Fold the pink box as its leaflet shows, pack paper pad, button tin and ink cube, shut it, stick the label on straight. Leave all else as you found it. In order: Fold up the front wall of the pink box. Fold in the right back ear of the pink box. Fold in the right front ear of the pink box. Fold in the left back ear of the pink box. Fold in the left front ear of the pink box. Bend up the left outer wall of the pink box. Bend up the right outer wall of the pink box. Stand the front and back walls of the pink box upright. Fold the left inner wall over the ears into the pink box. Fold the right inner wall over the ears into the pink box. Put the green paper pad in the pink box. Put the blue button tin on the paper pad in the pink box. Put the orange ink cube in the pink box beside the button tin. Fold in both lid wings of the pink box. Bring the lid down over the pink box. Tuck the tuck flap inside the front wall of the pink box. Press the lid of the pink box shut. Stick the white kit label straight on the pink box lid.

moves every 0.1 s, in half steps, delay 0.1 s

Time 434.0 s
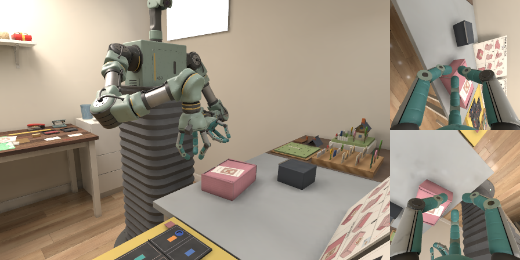C513 R501563439507599509419500559034t500475647i522512647m478513647e430526439 L539572523570550449550415485014t500515646i513492647m487492647e539557608

done
